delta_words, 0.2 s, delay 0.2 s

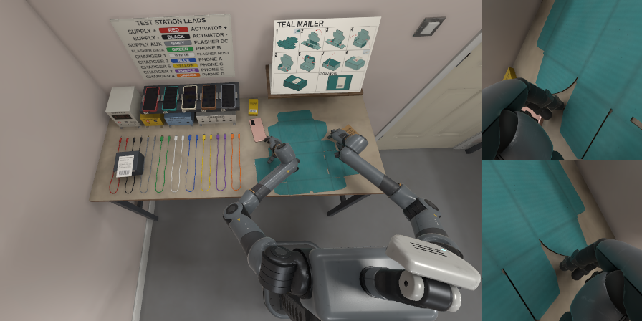R 477 1097 575, 25 97 4, -34 5 94, 96, tips 17 -13 122, 29 106 123, 6 107 125, -18 107 121. L 121 1100 540, -37 93 -1, -13 -6 -99, 96, tips 17 13 122, 29 -106 123, 6 -107 125, -18 -107 121. Base. Camera 1940, -3 91 41, 100 3 0

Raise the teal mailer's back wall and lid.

R right 1 down 3t500500500i500500500m500500500r500500500 L down 3 near 1t500500500i500500500m500500500 B500500500
